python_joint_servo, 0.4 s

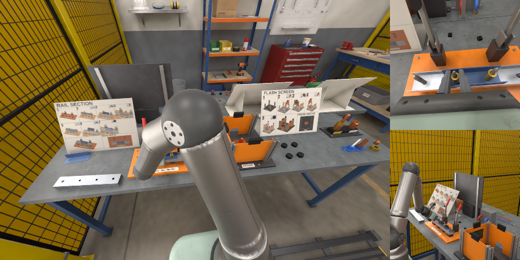R joints -35 25 13 128 74 -40 141, 485 278 76, 76 -2 -65, -2 -100 1, 17. Torso joints 460. Base. Camera 15 138 659, 74 -10 -67, -14 -99 0
arm.servo_j([-0.608, 0.436, 0.219, 2.227, 1.294, -0.703, 2.463])
arm.gripper.move(0.017)
torso.move(0.460)
base.move(0.000, 0.000, 0.000)

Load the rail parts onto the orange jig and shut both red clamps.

arm.servo_j([-0.608, 0.438, 0.219, 2.227, 1.290, -0.705, 2.468])
arm.gripper.move(0.027)
